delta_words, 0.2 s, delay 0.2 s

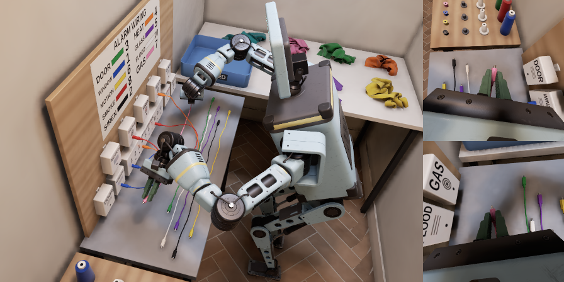R -8 1083 1443, 0 77 64, 100 0 0, 11. L -137 1008 764, -34 76 -56, -86 0 52, 11. Base. Camera 1975, 6 69 72, 100 -9 0

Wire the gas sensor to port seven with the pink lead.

R up 7 away 42 ccw 16 close 11 L right 39 up 37 away 75 cw 15 tipright 1 close 11 B500500500
